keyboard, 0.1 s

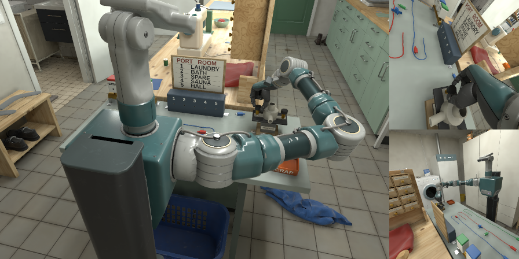R 260 550 939, -1 100 2, -61 -2 79, 13, tips 15 27 124, 16 67 125, 7 43 66, -10 40 59, -22 40 54. Base. Camera 1558, 0 58 82, 100 0 0

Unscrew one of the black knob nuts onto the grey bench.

> d1 f1 k1 e9 x2
